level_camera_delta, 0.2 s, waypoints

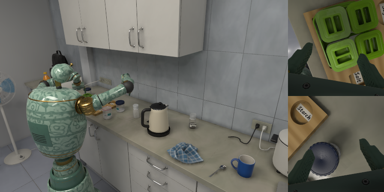R -208 659 1706, -16 90 41, 97 6 24, 84. L -657 664 1794, -3 93 36, 96 -8 28, 84. Base. Camera 818, -1 37 93, 100 3 0

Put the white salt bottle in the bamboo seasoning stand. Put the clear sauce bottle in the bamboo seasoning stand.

R550496491500484495500 L509495477500482504500 B500500500
